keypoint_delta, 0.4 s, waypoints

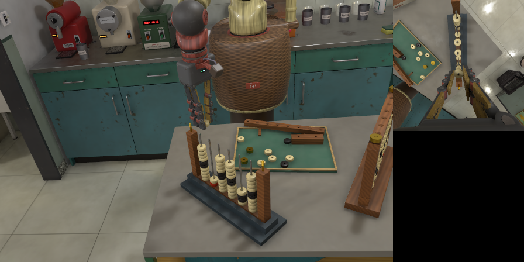R -42 495 826, 1 100 1, -75 1 -66, 24. Base. Camera 781, -7 54 84, 99 12 0

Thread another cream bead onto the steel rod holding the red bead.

R508576493495499495503499503 B500500500
